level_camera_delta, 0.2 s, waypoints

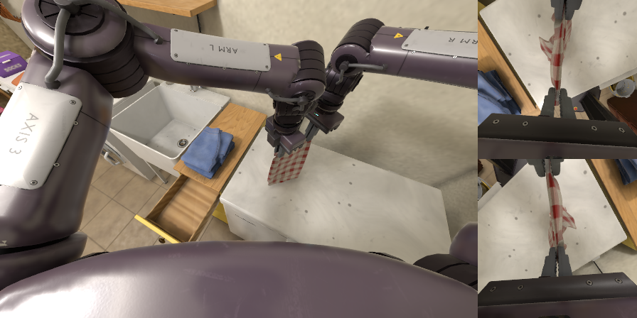R 242 420 374, -3 100 -2, -51 0 86, 3. L 131 420 308, 9 99 5, 50 0 -87, 8. Base. Head 0 56. Camera 1543, 0 83 56, 100 0 0

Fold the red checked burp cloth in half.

R495490478499514501501 L487489493500513500498 B500500500 E498500
